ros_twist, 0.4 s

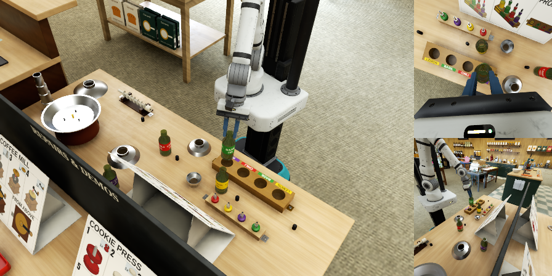R 388 233 218, 25 16 -96, 58 -81 2, 25. Camera 1032 822 1086, -47 -52 -72, -76 66 2

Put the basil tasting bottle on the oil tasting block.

twist: {linear: {x: -0.052, y: 0.224, z: -0.046}, angular: {x: -0.02, y: 0.00, z: 0.47}}
gripper: {position: 0.000}
